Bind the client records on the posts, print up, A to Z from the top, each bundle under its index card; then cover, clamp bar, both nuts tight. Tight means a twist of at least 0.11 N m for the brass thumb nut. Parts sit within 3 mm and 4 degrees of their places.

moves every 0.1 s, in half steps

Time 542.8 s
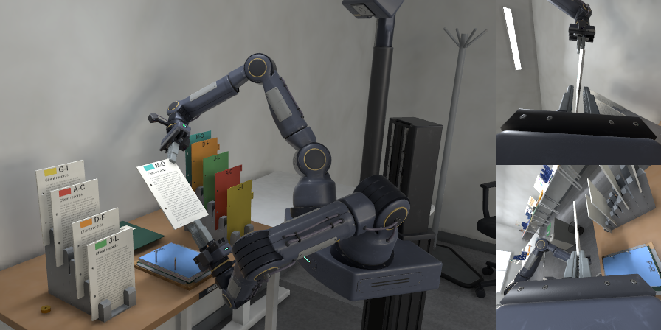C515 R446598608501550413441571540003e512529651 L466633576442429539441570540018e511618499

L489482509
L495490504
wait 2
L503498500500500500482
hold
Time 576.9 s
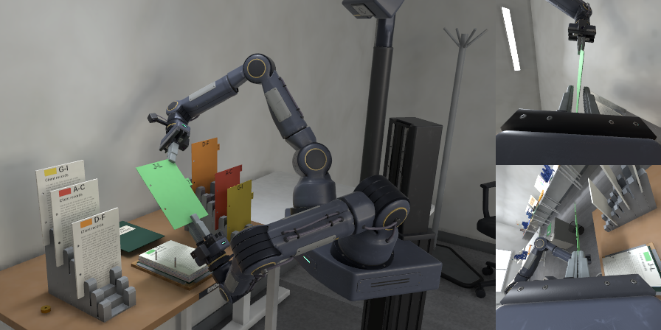C515 R446598608502550413441571539000e511529649 L464630578442430540441571539018e510616500

hold
hold
R503498500500500500514
hold
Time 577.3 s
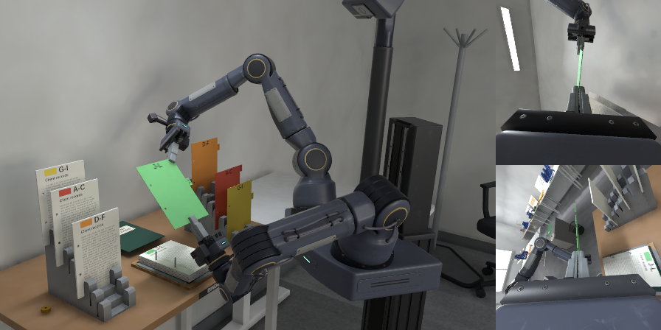C515 R446598608502549413441571539000e511529649 L464630578441430540441571539000e510616500

hold
hold
R502496504 L504500498
R503478537502500501500 L513516495498500496500
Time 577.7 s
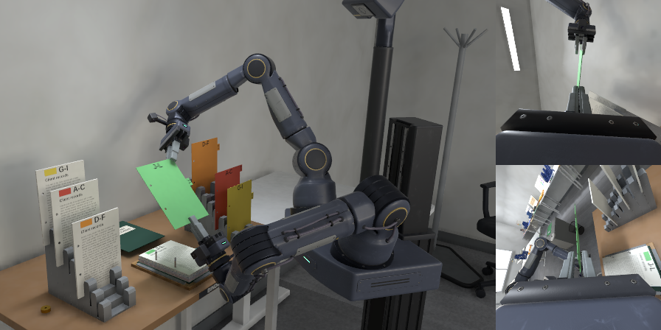C515 R446597609502550413441571539014e511529649 L464630577441430540442571539000e510616500

R504466567505500503500 L523532495494500491500
R514490549512500514500 L521538505488500482500
R521524512523498523500 L513538516483500473500e499484494
R524542490527496527500 L511536523478500469500
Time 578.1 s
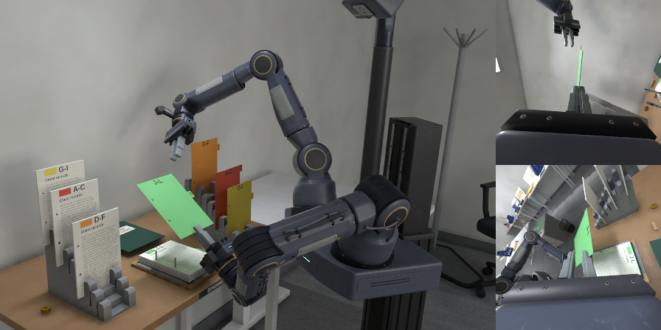C515 R448598617496559420433558546014e517526651 L468639579431445547454583531000e511616498

R524546487527498527500 L510534524478500469500
R523546489526498529500 L509536526479500468500
R523544489527498527500 L512538528479500468500
R523546489527498527500 L512544531479500468500
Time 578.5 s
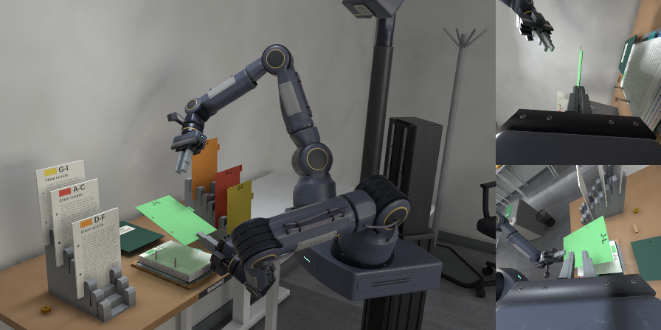C515 R452607615485571431424536554014e526522650 L469646585421468553473595518000e510611497

R523544489527496527500 L516548533478500469500
R523542489527496527500 L518554540478500469500
R521542491526498526500 L520560544479500470500
R519534491521498522500 L521554540484500474500
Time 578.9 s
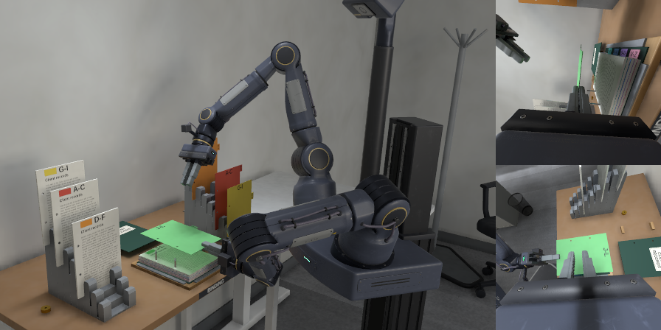C515 R457618613470579447418507556014e532519651 L473660594417498556498600501000e508610503

R513522495514500515500 L516538526490500483500
R508510496507500507500 L508518513494500491500
hold
hold
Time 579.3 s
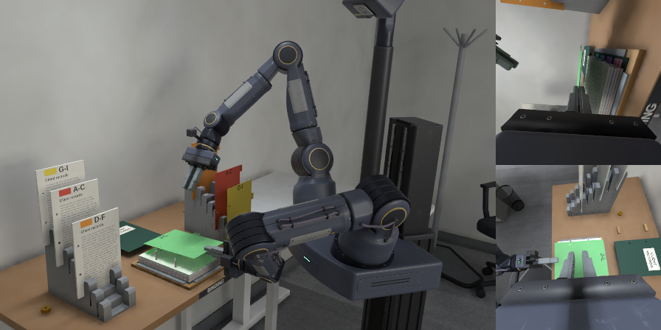C515 R458620612466580450417500556014e534519651 L474663597417506556505600497000e507611506

hold
R480488490500500500504 L497498493
R454476482497500500500 L494498488
R433464474496500502500 L490500483
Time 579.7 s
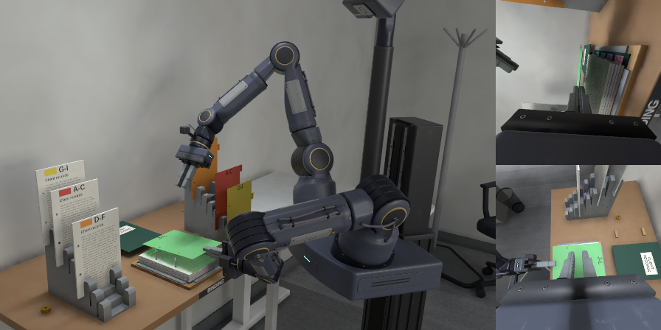C515 R451617610466579449417501556014e531520650 L473663595417506556505600497000e507610505

R420458468496500502500 L490500483
R415454464495500504500 L492498487
R412454465495500504500 L494498491
R414454466493500503500 L499500494
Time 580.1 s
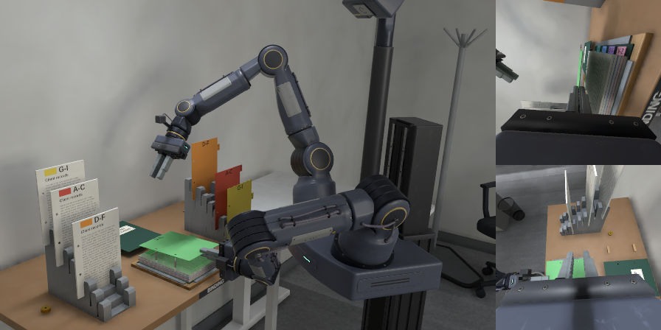C515 R435609603465577447417501556018e521522644 L471664593417505556505600497000e508609503

R412454465 L501504496
R416456467495500504500 L501506498
R416454467495500504500 L503508500
R413454467495502504500 L503508500
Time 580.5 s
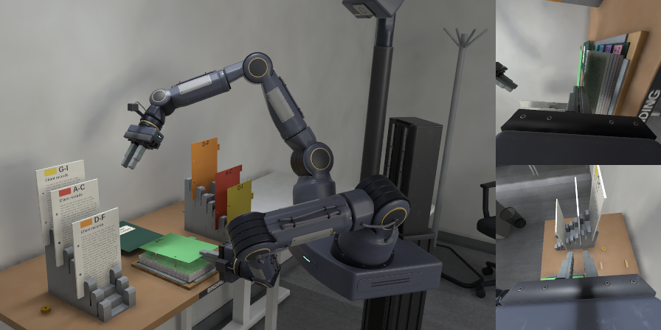C515 R413598595464575444417502556018e509527637 L471665593417506556505600497000e508610503

R414456466495502504500 L501508498
R414456466495500504500 L500506500
R417456468495500504500 L502504501
R434464475495500504500
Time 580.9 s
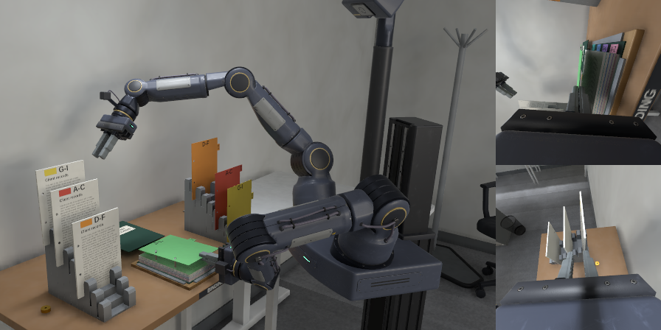C515 R394590588463572441417503556018e496538630 L471667593417506556505600497000e508611504

R455472480
R478484489
R495494497499502502500
hold
